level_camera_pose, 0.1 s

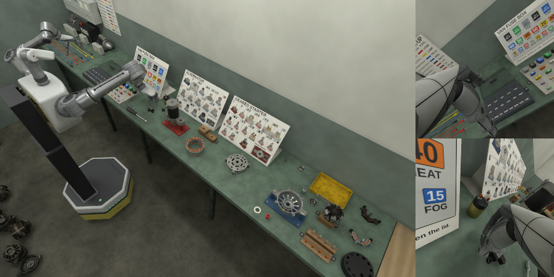R -407 1220 1434, 4 100 -1, 95 -4 -30, 0, tips 18 39 122, 19 62 123, 7 48 70, -11 45 63. L -1027 949 1713, 0 100 0, -67 0 -75, 104, tips 9 10 133, 25 -112 135, 6 -113 135, -11 -113 131. Base. Camera 1254, 1 76 66, 100 -2 0
R398805608504600499595496470000t500500500i500500500m500500500r500500500 L243737678500600500433500425104t500500500i500500500m500500500r500500500 B500500500

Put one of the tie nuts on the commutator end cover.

R397797608504600499599496483000t500505498i501497498r500501499
